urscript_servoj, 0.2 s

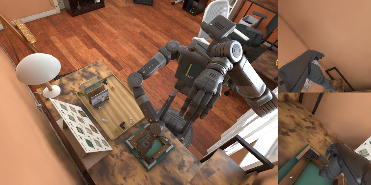R joints 76 17 -101 80 38 -67 90, 564 -37 68, 1 2 -100, 99 -14 1, 14, tips 18 26 107, 17 68 108, 7 43 74, -10 40 66, -21 40 59. L joints 124 13 -66 72 49 -88 51, 569 40 710, 59 0 -81, -81 0 -59, 96, tips 15 12 123, 21 -106 124, 4 -106 125, -13 -107 122, -28 -104 102. Torso joints 321. Base. Camera 893 35 1145, -53 -27 -81, -56 82 8
servoj([1.3268, 0.2908, -1.7541, 1.4036, 0.6608, -1.1679, 1.5650]) # right
rq_move(217) # right
set_thumb([0.018, 0.026, 0.107]) # right
set_index([0.017, 0.068, 0.108]) # right
set_middle([0.007, 0.043, 0.074]) # right
set_ring([-0.010, 0.040, 0.066]) # right
set_little([-0.021, 0.040, 0.059]) # right
servoj([2.1602, 0.2287, -1.1602, 1.2527, 0.8566, -1.5332, 0.8905]) # left
rq_move(0) # left
set_thumb([0.015, 0.012, 0.123]) # left
set_index([0.021, -0.106, 0.124]) # left
set_middle([0.004, -0.106, 0.125]) # left
set_ring([-0.013, -0.107, 0.122]) # left
set_little([-0.028, -0.104, 0.102]) # left
set_torso([0.321])
set_base([0.000, 0.000, 0.0000])

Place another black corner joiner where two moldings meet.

servoj([1.3437, 0.4261, -1.7803, 1.5230, 0.6612, -1.0360, 1.4298]) # right
rq_move(216) # right
set_ring([-0.010, 0.041, 0.066]) # right
set_little([-0.021, 0.039, 0.060]) # right
servoj([2.1619, 0.2276, -1.1600, 1.2498, 0.8570, -1.5334, 0.8887]) # left
set_base([0.000, 0.000, -0.0001])
